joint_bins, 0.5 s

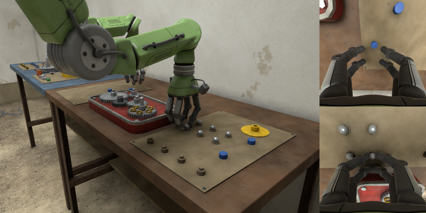R joints -8 -4 20 84 137 123 -35, 455 -142 799, 0 0 -100, -100 -1 0, 11, tips 18 -14 146, 18 14 146, -18 6 144, -18 -7 144. L joints 14 26 13 55 142 116 37, 581 326 832, 0 0 -100, 0 100 0, 36, tips 19 26 147, 18 -26 146, -18 -26 147, -18 25 147. Torso joints 770. Base. Camera -15 -624 1082, 59 74 -32, 78 -62 -1

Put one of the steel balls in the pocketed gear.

124 116 149 139 106 162 94 0 128 128 128 128 128 128 128 128 128 128 128 128 128 127 128 129 128 128 128 73 128 128 128 128 128 128 128 128 128 128 128 128 128 128 128 128
